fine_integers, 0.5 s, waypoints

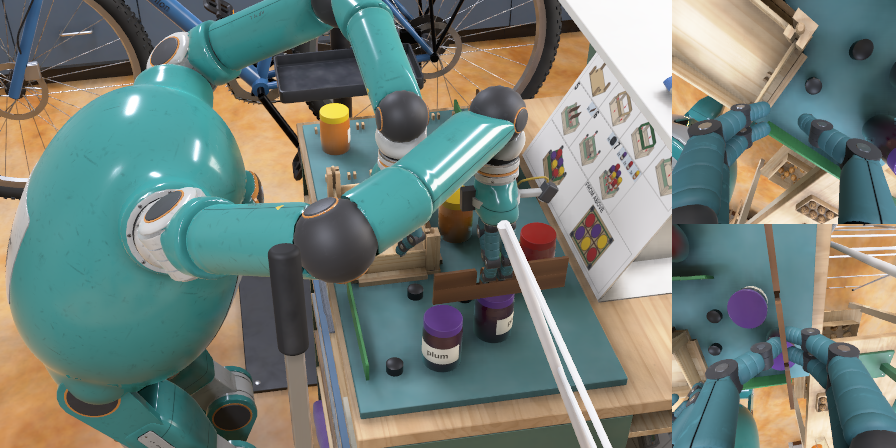R 489 -299 1059, 0 -12 -99, 1 -99 12, 0, tips 0 -8 145, 12 7 146, -12 8 146. L 376 -138 999, -5 9 -99, 53 -84 -10, 27, tips 0 23 145, 12 -22 147, -12 -21 146. Base. Camera 177 -1278 1935, 8 78 -62, 99 -13 -4
48946,-29900,105852,30163,141,1,0,0,-831,14531,1152,652,14636,-1151,823,14625,37617,-13798,99935,-29197,-8508,354,2715,0,2276,14522,1151,-2156,14662,-1152,-2143,14607,0,0,0

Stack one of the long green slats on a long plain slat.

48930,-29891,105839,30163,144,0,0,0,1689,13112,1151,-1919,13064,-1151,-1229,13576,32424,-18968,99457,-24217,-18697,911,2759,0,2353,14530,1151,-2174,14657,-1152,-2162,14602,-9,18,-1
